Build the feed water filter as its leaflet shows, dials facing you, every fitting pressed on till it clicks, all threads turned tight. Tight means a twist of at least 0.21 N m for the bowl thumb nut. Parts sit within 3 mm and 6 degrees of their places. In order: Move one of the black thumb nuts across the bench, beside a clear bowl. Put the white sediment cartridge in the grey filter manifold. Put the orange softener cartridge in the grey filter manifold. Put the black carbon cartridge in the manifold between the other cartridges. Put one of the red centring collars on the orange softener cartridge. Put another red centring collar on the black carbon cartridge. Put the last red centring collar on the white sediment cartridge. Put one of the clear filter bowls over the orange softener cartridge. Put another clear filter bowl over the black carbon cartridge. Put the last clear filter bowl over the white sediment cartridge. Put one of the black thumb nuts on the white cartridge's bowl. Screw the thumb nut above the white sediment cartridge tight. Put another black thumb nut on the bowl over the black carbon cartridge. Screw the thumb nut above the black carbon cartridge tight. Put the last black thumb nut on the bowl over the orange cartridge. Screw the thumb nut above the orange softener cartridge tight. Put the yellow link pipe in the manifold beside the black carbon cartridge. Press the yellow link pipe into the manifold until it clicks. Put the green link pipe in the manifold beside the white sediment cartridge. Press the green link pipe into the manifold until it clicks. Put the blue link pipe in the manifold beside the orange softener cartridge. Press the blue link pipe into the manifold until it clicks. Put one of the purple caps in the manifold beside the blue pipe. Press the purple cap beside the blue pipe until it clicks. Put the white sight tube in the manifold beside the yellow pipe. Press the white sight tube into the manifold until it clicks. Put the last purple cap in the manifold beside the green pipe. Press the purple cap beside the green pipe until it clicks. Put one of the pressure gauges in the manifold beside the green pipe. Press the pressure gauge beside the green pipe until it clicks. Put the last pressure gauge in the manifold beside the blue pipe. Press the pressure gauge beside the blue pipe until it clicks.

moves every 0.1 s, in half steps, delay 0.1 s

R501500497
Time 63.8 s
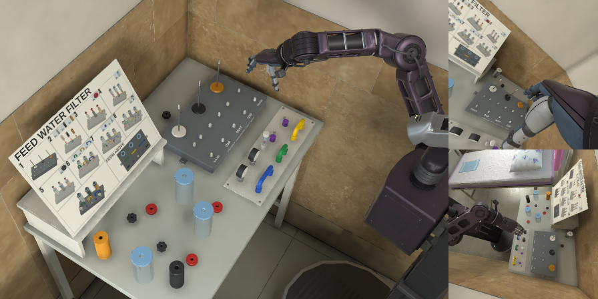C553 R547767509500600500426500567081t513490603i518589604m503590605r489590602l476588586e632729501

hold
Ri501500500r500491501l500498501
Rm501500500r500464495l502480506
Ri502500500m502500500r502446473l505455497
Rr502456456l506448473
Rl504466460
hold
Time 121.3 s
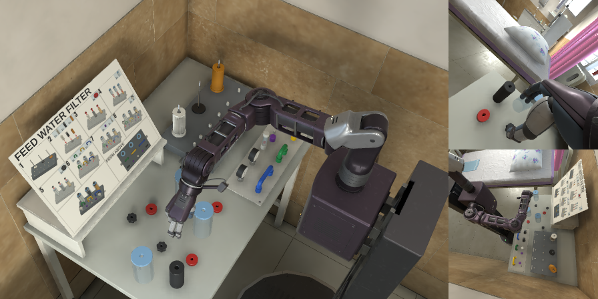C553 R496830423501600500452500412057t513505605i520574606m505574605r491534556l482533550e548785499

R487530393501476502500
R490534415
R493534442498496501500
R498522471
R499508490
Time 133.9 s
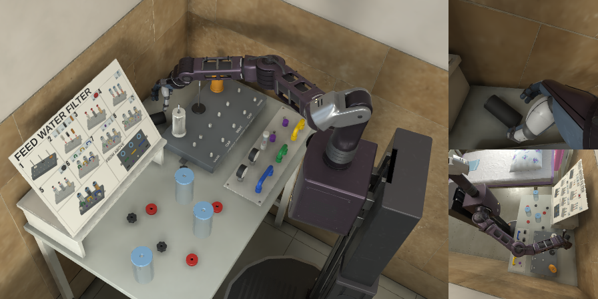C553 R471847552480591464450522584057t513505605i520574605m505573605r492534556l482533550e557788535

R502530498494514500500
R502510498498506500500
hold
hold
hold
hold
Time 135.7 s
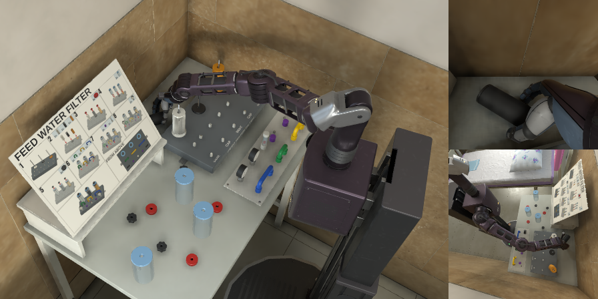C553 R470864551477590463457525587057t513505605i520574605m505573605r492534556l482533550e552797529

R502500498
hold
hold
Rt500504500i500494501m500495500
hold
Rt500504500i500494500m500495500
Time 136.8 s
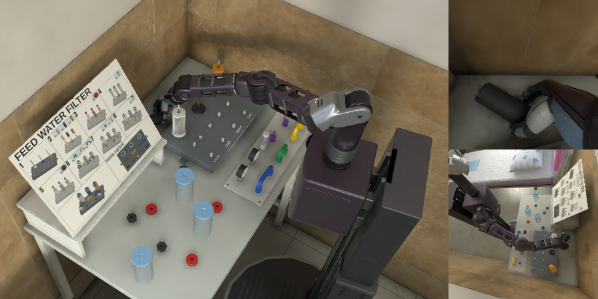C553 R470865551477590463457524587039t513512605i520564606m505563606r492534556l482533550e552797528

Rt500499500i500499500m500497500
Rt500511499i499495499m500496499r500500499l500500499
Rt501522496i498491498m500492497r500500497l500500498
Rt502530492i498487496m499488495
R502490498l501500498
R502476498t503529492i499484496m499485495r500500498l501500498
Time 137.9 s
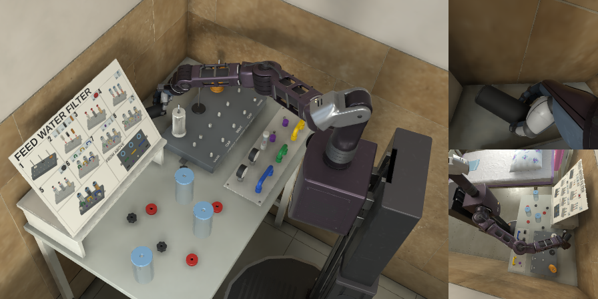C553 R470849552477590464457524587035t513513605i520561606m505560605r492533551l482533546e556789534

R502422498
R502444498r500501498l500501499
R500470496
hold
hold
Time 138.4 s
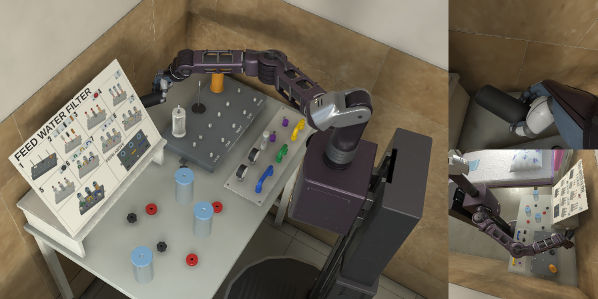C553 R470837551477590463457524587035t513513605i520561606m505560605r492534548l482534544e558783537

R502500498r500501499l500501499
hold
hold
R502498498
Rr499501499
hold
R502498498
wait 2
R502492500506494498500
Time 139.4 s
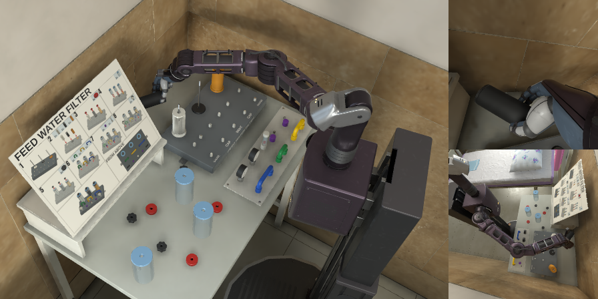C553 R470837552477590463457524587035t513513605i520561606m505560605r491536547l482535543e558784537

R500484504514488495500
R499476508522482492500
R499472512528478492500
R501470512530476492500
R503470512529476490500
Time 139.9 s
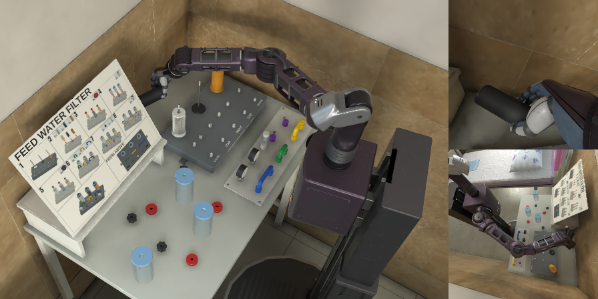C553 R470833554486596476446513583035t513513605i520561606m505560605r491536547l482535543e556781537

R503472510531476490500
R503472510529476490500
R505472508529476490500
R509472507530478492500
R510472505530476492500
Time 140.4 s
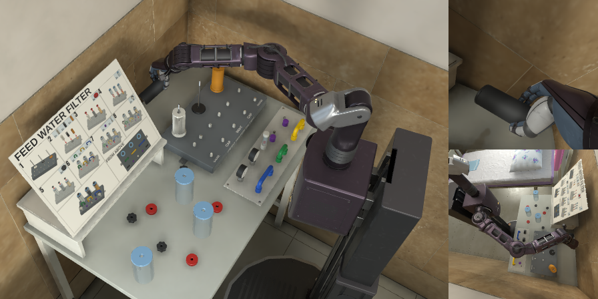C553 R471827558498600500430499572035t513513605i520561606m505560605r491536547l482535543e556777537

R512472505529476490500
R512472505529476490500
R514474503529476490500e515480509
R516472501529476490500
R520472501530476492500
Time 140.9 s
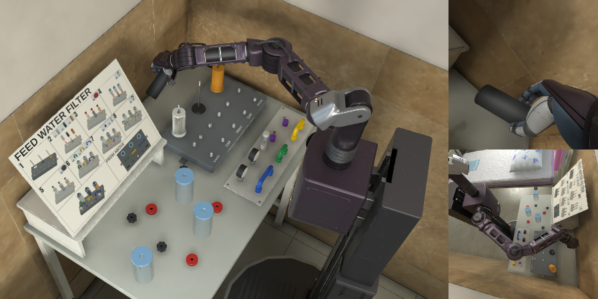C553 R475819561504596529415488551035t513513605i520561606m505560605r491536547l482535543e561772540

R524476498530476492500
R526474498529476490500
R528474496529476490500
R530474496529476490500
R532476494529478490500
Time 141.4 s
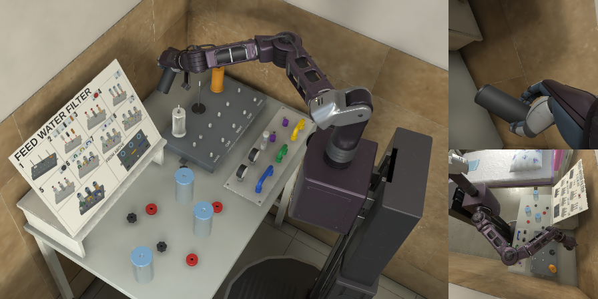C553 R481813562502585553405485528035t513513605i520561606m505560605r491536547l482535543e568770543

R534476494529478490500
R535476491529476490500
R537476491529476490500
R539476491529476490500
R541478491529476490500
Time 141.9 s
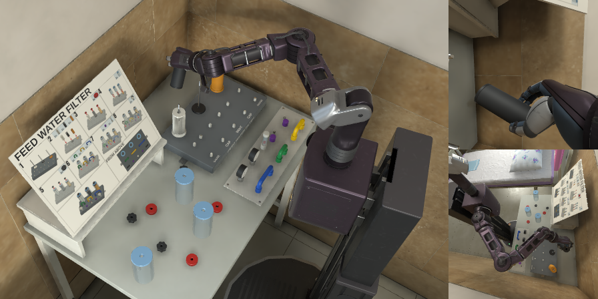C553 R489808561497570572401488507035t513513605i520561606m505560605r491536547l482535543e576769545

R543480491529476490500
R543480489529476490500
R545480489529476490500
R545482489529478490500
R537490491524482492500
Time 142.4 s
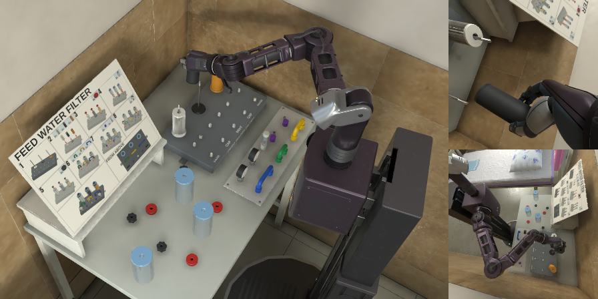C553 R499802560485550585401498484035t513513605i520561606m505560605r491536547l482535543e590768547

R528496492518486495500
R516500495510492497500
hold
hold
hold
hold
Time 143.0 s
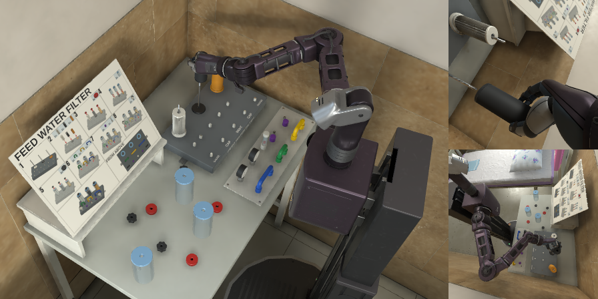C553 R504801559479541589403503475035t513513605i520561606m505560605r491536547l482535543e598769547

hold
R498498498
hold
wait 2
R500508498506500500500
R500518500510500499500
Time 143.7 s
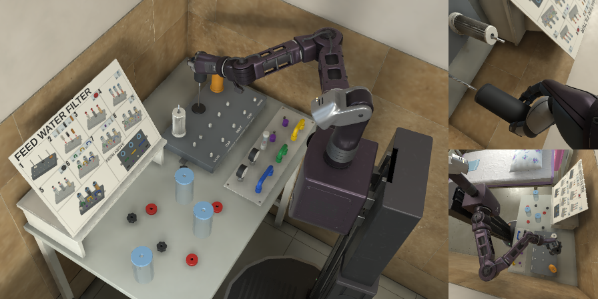C553 R504801559479541589403503476035t513513605i520561606m505560605r491536547l482535543e597769548

R500526500
R500530498
R500542496
R500558496
R500578498e480518499
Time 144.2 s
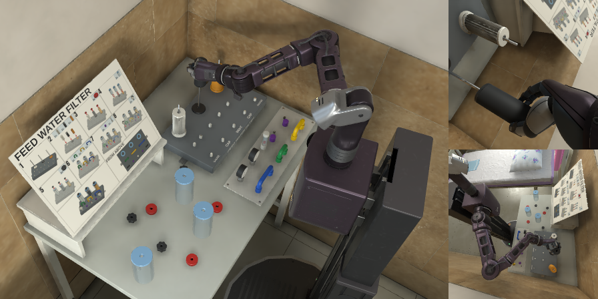C553 R504810559479537590403505476035t513513605i520561606m505560605r491536547l482535543e596771547

R500592498e472522498
R500600498e466528496
R502598496
R502580496
R502560496
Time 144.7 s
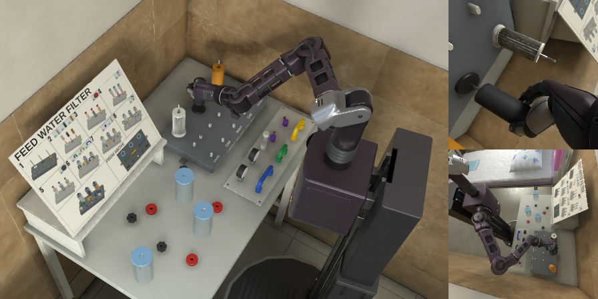C553 R504833559479537590403505476035t513513605i520561606m505560605r491536547l482535543e588778547

R500532498
hold
hold
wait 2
Rt501522495i498488498m500490497
Rt500508499i499496499m500496499
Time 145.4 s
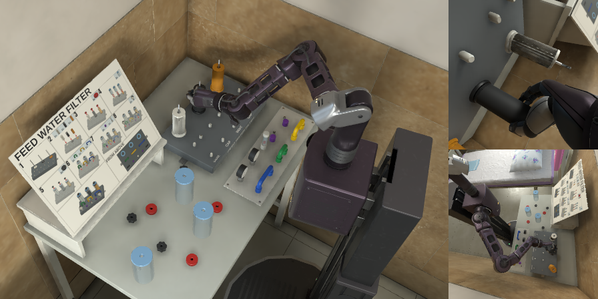C553 R503839559479537590403505476035t513513605i520561606m505560605r491536547l482535543e586781546

Rt500499500i500501500m500501500
Rt500497500i501503500m500503500
Rt500496500i500505500m500505500
Rt500493499i500509499m500510499r500500503l500500501
Rt500496500i500507500m500507500r500499503l500498505
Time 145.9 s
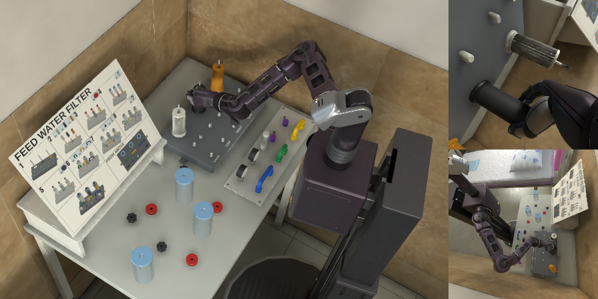C553 R503839559479537590403505476041t513510605i520564606m505563606r491536547l482535543e586781546

Rt500499500i500504500r500498506l500499503
Rt500502500r500500504
Ri500499500r500500503l501499503
Rr500500502
Rr500500502
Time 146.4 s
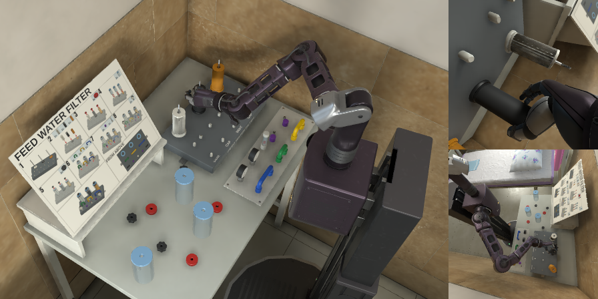C553 R503839559479537590403505476050t513508604i520571606m505571606r491535553l482533548e586781546

R502496496
R505484482r500500501l500500501
R508470467
R509454459r500499501
R509438459
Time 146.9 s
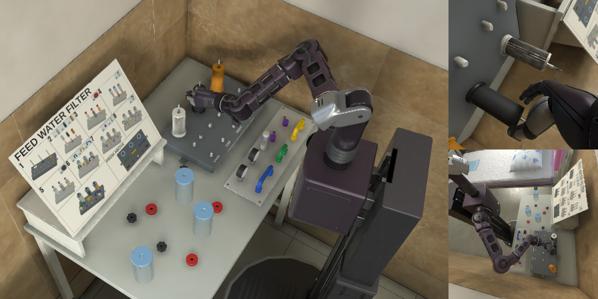C553 R505836555479537590403505476050t513508604i520570606m505571606r491534555l482532550e587780546

R506418474
R501406488
R500414496502500500500
R500434498
R500462498
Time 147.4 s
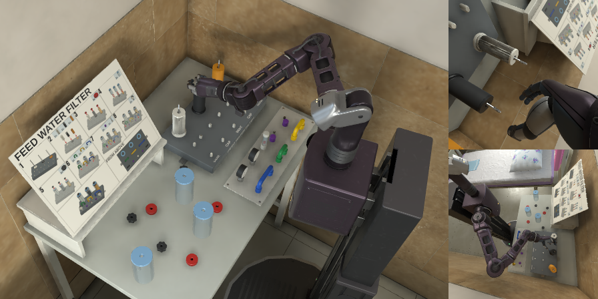C553 R506814551479537591403505476050t513508604i520570606m505571606r491534556l482532550e593774547

hold
hold
hold
hold
B499501500
B495509500
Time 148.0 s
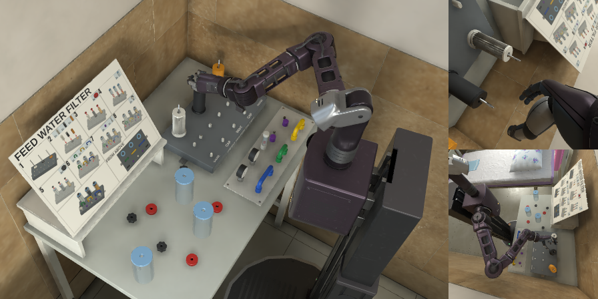C553 R506813551479537591403505476050t513508604i520570606m505571606r491534556l482532550e593773547

B487521500
B480532500
B478534500
B483528500
B491514500
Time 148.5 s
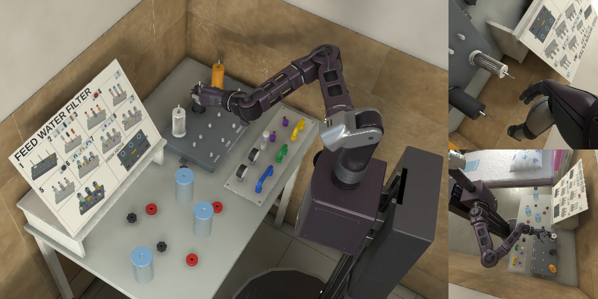C553 R510812533479536591403505476050t513508604i520570606m505571606r491534556l482532550e597773531

hold
hold
hold
hold
hold
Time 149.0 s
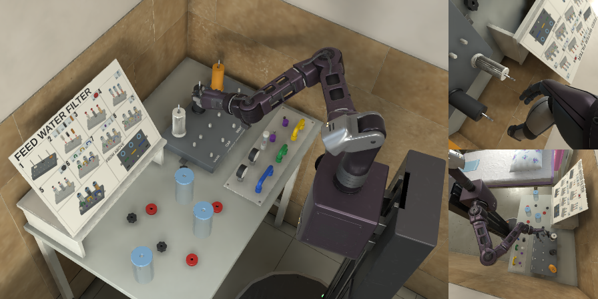C553 R510813535479537591403505476050t513508604i520570606m505570606r491534556l482532550e597773530

hold
hold
hold
hold
hold
R498500472492500499500
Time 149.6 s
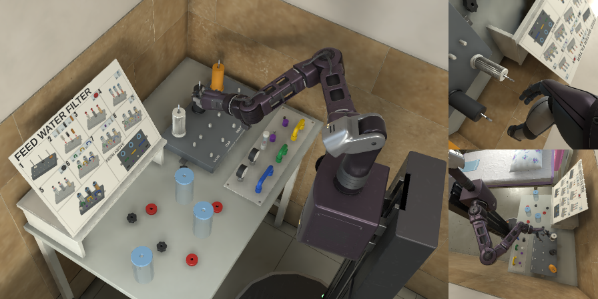C553 R510813534479537591403505476050t513508604i520570606m505571606r491534556l482532550e597773530

R496502444484502497500
R494502416476502496500
R493504402472502494500
R494504410476502496500e443488494
R495504426480502497500
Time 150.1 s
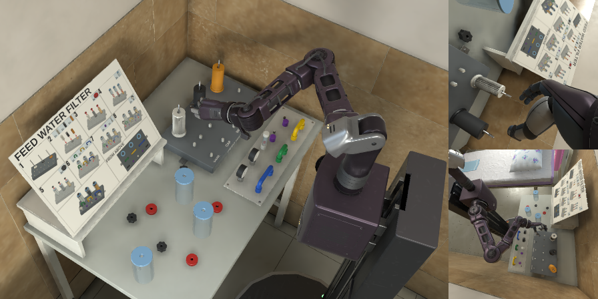C553 R509814517481553583403504476050t513508604i520570606m505570606r491534556l482532550e586773529

R496502442484502497500
R498504446484502497500e434402481
R497500432480502495500e421390465
R496502408474504494500e417416458
R495506394468504494500e421450455
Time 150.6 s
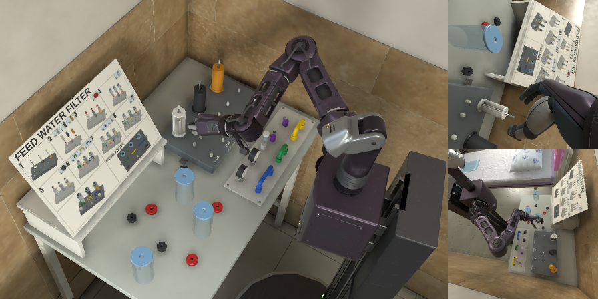C553 R508815500484566573403502477050t513508604i520570606m505570606r491534556l482532550e569754523

R494506390466504494500e427468455
R494508388466502494500e428468449
R494508388468502494500e427460435
R492510388468502494500e433462433
R492512390466504494500e441474436
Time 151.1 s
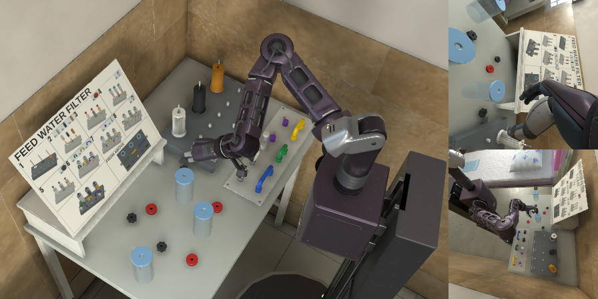C553 R506818475489583554402501479050t513508604i520570606m505570606r491534556l482532550e553747512

R494518392466502494500e446502444
R495524394468502494500e449522454
R495534396468502494500e451542457
R495540398470502494500e453552461
R495550402470502496500e455564459
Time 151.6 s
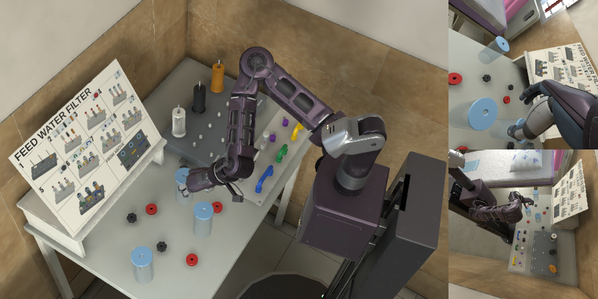C553 R505824447495596529402500481050t513508604i520570606m505570606r491534556l482532550e539748498

R494560408472502496500e459570459
R494574418476502498500e465584464
R497584430478502498500
R498594448484502497500
R499600462488500499500
